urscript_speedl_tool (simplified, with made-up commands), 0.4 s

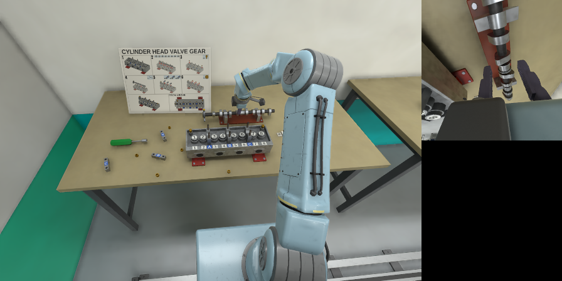R 137 585 680, -1 98 22, -7 -22 97, 41. Base. Camera 672, 0 76 64, 100 0 0

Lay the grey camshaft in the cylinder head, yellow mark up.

speedl(in_tool([-0.002, 0.006, 0.064, 0.00, 0.01, -0.02]), a=5)
rq_move(109)
set_base([0.000, 0.000, 0.000])
